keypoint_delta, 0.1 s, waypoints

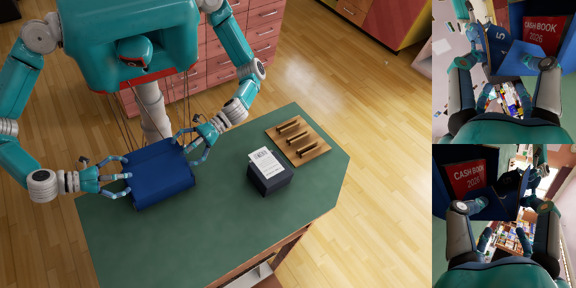R -264 754 427, 89 31 33, 44 -78 -44, 71, tips 0 -42 123, 42 0 123, 0 42 123, -42 0 123. L -96 755 512, -77 30 -56, -13 78 61, 70, tips 0 42 123, 44 0 123, 0 -41 123, -41 0 123. Base. Camera 918, 1 81 59, 100 -1 0

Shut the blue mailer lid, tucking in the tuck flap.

R499507507499501497495499519t500500499i499500500m500500500r500500500 L494508506505502498488500514t500500500i497500499m500500500r500500500 B500500500
